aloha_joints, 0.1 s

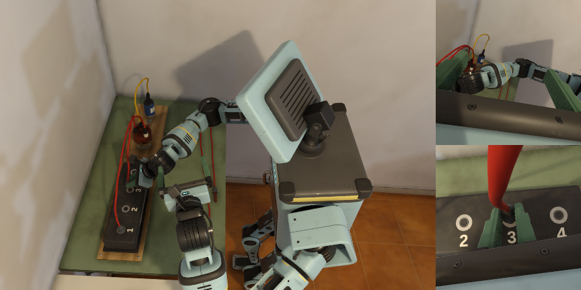R joints 82 20 -84 83 32 -70 63, 633 -80 146, 68 -1 -73, 9 -99 10, 19. L joints 71 45 -24 121 -71 53 0, 405 100 535, 21 -97 -7, -96 -22 19, 110. Torso joints 501. Base. Camera 359 615 1266, -5 -63 -77, -100 -2 9
[1.244, 0.778, -0.423, 2.110, -1.247, 0.921, -0.002, 1.00, 1.439, 0.347, -1.460, 1.450, 0.558, -1.227, 1.101, 0.18, 0.501, 0.000, 0.000, 0.000]

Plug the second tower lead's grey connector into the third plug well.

[1.245, 0.777, -0.424, 2.108, -1.247, 0.921, -0.002, 1.00, 1.406, 0.340, -1.468, 1.427, 0.528, -1.199, 1.109, 0.00, 0.501, 0.000, 0.000, 0.000]
